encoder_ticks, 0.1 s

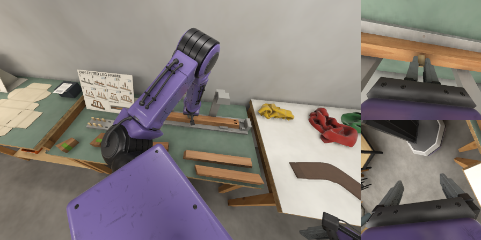R joints 138 65 34 127 86 100 -93, 323 -264 244, -37 5 -93, 88 34 -34, 94. L joints 125 5 -18 111 -25 3 54, 468 419 96, 25 24 -94, -68 73 1, 18. Torso joints 764. Base. Head 52 54. Camera 94 57 750, 36 46 -81, 79 -62 0
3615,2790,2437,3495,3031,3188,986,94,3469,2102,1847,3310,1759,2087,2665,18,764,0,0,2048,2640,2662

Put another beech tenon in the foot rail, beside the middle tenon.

3614,2788,2438,3494,3033,3188,986,94,3449,2106,1850,3297,1758,2095,2663,0,763,0,0,2048,2639,2662
